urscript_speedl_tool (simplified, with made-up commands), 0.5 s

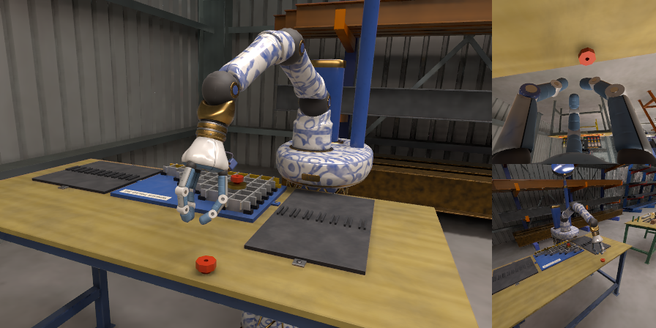R -93 249 609, -17 93 -32, 48 -21 -85, 22, tips 0 -19 146, 16 10 147, -17 10 147. Base. Camera 1207, 1 23 97, 100 -3 0

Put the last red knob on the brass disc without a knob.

speedl(in_tool([0.000, 0.068, 0.111, -0.04, -0.05, -0.19]), a=5)
rq_move(214)
set_thumb([0.000, 0.000, 0.000])
set_index([0.000, 0.000, 0.000])
set_middle([0.000, 0.000, 0.000])
set_base([0.000, 0.000, 0.000])
